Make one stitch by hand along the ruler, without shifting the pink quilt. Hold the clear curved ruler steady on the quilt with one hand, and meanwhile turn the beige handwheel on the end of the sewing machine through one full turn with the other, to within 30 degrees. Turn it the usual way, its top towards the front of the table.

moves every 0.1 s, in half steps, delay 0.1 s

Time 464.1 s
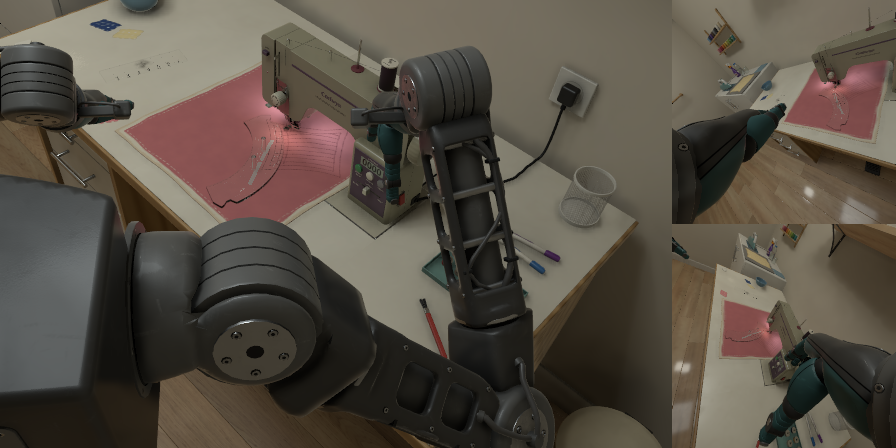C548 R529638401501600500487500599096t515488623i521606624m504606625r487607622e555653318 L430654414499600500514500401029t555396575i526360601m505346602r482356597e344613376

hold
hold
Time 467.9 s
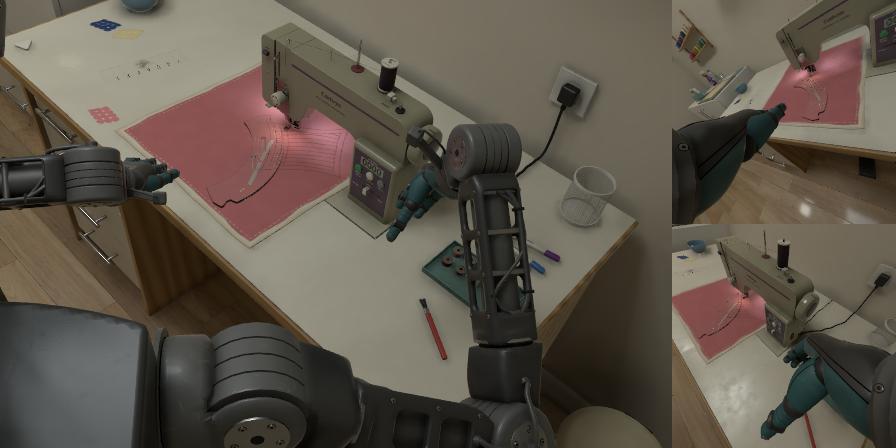C548 R542677414452586481531537588093t515493625i521601625m504601625r488602622e565676324 L439697427500600503497503400029t555396575i526359600m505346602r482356597e349651378

R545510533474546535500e508478520 L526518532504514498500
R541512532474544535500 L524518533504514498500
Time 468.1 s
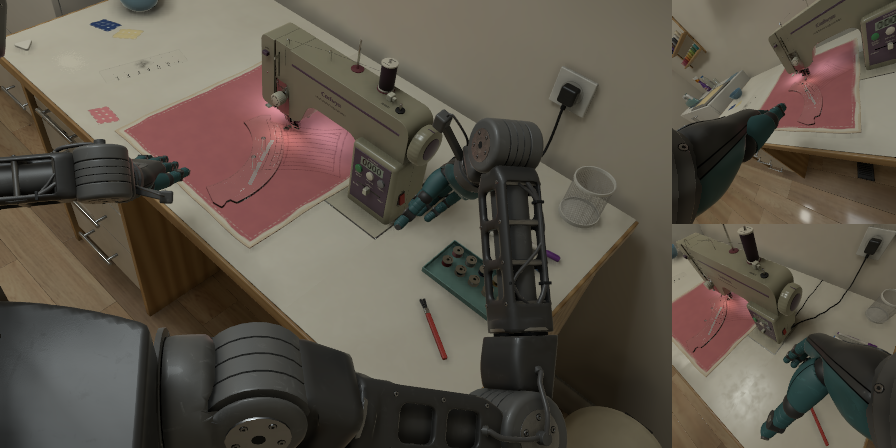C548 R547678418435574484541553574093t515493625i521601625m504601625r488602622e567671326 L442699431501600504491504401029t555396575i526359600m505346602r482356597e352652378

R541510532474544535500 L522518532504512498500
R541512532474544535500 L525518531504512498500
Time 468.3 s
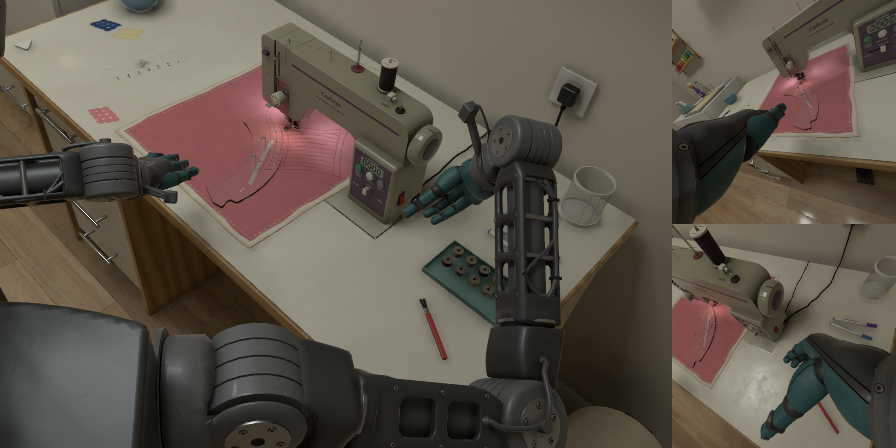C548 R550679421426566487544562565093t515493625i521601625m504601625r488602622e567671328 L444700434501600505487505401029t555396575i526359600m505346602r482356597e352652378

R542512531474544535500 L525520531504514498500
R539512531474544535500 L524520533503514499500
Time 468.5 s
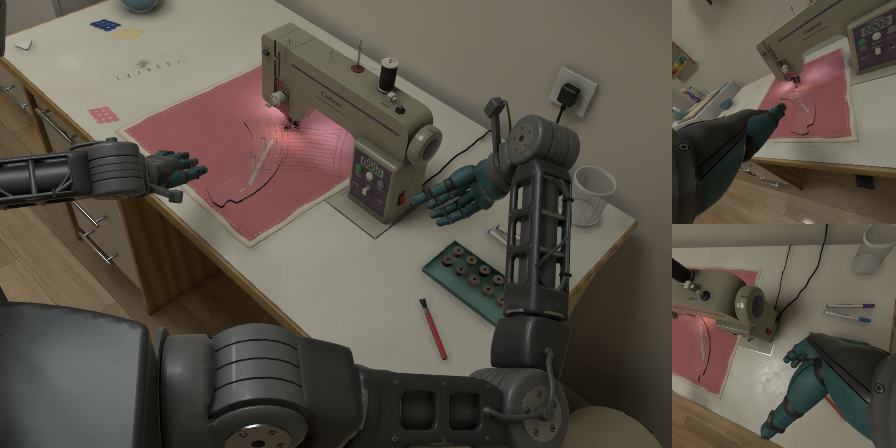C548 R554679425416555494544574551093t515493625i521601625m504601625r488602622e568669331 L447702437502600506482507402029t555396575i526359600m505346602r482356597e355653379

R536512532474544535500 L525520531503514499500
R536512532474544535500 L525520531504514498500
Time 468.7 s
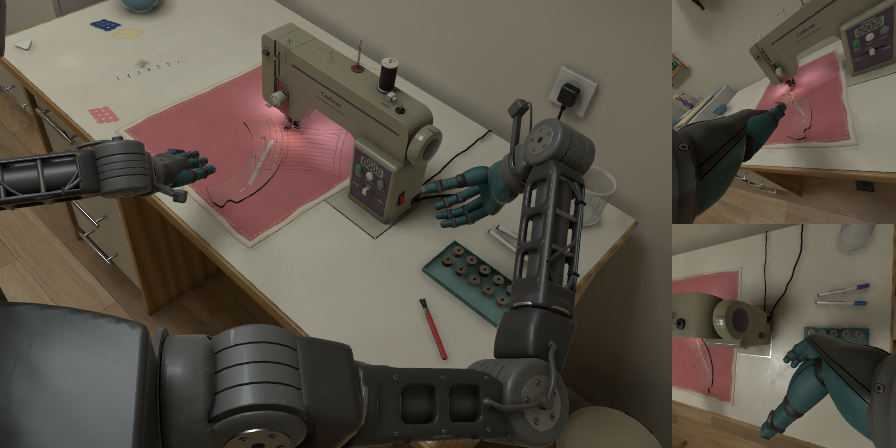C548 R558680428410543503541584536093t515493625i521601625m504601625r488602622e568668333 L449705441502600507477507403029t555396575i526359600m505346602r482356597e357654379

R535512531474544535500 L525522531504514498500
R534512532474544535500 L523522530506512499500
